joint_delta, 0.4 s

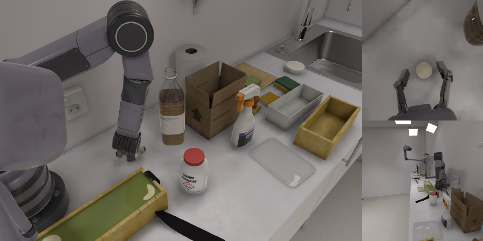R joints 29 64 132 111 37 -26, 308 -42 29, 27 49 -83, 88 -47 0, 59. Camera 35 -593 678, 50 57 -66, 74 -67 -1

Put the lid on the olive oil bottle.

R499519490513504485500
